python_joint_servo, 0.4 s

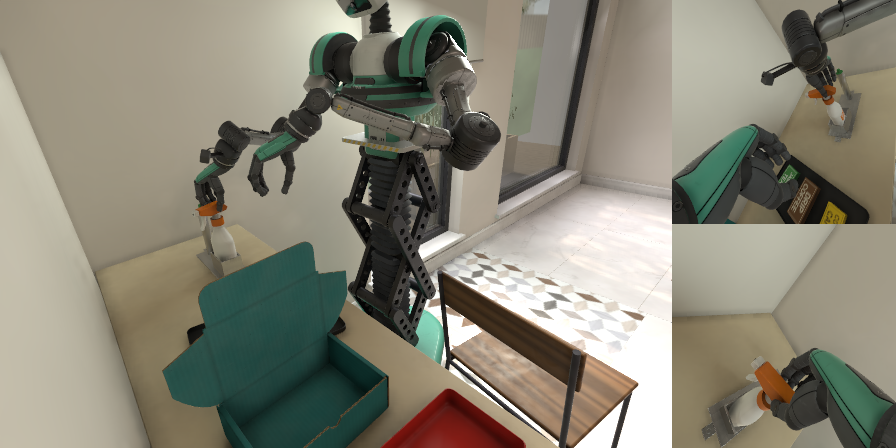R joints 42 6 -40 76 -8 -106 86, 552 -123 214, -1 1 -100, 52 -85 -1, 19, tips 16 30 124, 21 67 125, 4 62 125, -13 59 122, -28 61 110. L joints 36 45 -33 112 58 -70 3, 489 141 312, 7 -5 -100, -77 63 -9, 29, tips 15 -25 124, 21 -69 126, 4 -68 125, -12 -69 122, -28 -71 109. Torso joints 426. Base. Camera 847 852 571, -54 -73 -42, -78 62 -7
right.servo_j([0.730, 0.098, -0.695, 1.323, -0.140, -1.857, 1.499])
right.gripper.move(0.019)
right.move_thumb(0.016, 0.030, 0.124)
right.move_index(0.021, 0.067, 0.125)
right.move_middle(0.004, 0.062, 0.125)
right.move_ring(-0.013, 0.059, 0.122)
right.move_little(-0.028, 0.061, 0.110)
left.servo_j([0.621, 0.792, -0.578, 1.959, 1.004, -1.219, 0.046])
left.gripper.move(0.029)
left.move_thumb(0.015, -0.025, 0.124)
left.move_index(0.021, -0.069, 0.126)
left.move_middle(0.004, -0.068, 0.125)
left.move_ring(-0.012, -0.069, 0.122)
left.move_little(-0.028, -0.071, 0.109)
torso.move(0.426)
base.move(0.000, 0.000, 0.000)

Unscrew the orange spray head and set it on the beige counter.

right.servo_j([0.629, 0.418, -0.715, 1.632, 0.275, -1.390, 0.771])
right.gripper.move(0.004)
right.move_thumb(0.016, 0.050, 0.117)
right.move_index(0.020, 0.054, 0.121)
right.move_middle(0.004, 0.056, 0.122)
right.move_ring(-0.013, 0.058, 0.122)
left.servo_j([0.619, 0.792, -0.579, 1.957, 1.003, -1.216, 0.045])
left.move_index(0.021, -0.069, 0.125)
left.move_middle(0.004, -0.069, 0.125)
left.move_little(-0.027, -0.071, 0.109)
torso.move(0.427)
